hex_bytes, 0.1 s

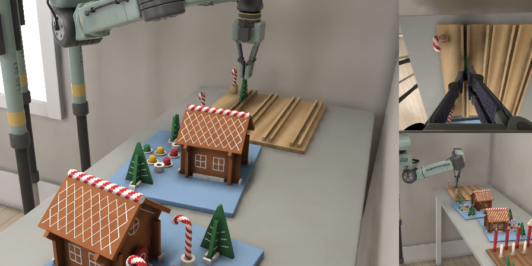R 148 363 1280, 0 100 0, 92 0 -40, 7. Base. Camera 474, 1 40 91, 100 -3 0

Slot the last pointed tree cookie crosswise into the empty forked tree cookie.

7F47FF732800800800F0C800800800
